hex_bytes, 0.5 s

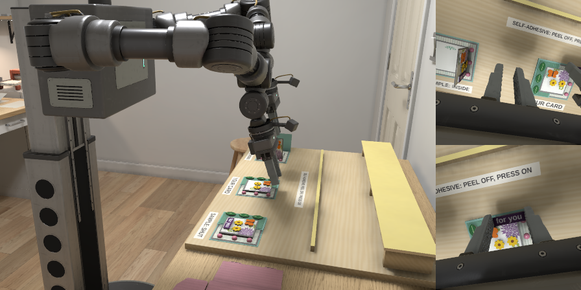R 158 407 1007, 30 95 -8, -25 0 -97, 49. L 180 327 1183, 25 97 -7, -25 0 -97, 18. Base. Camera 474, 0 30 95, 100 0 0

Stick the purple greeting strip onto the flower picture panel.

4C26DD7BF800800800A49800800800800800800D61800800800
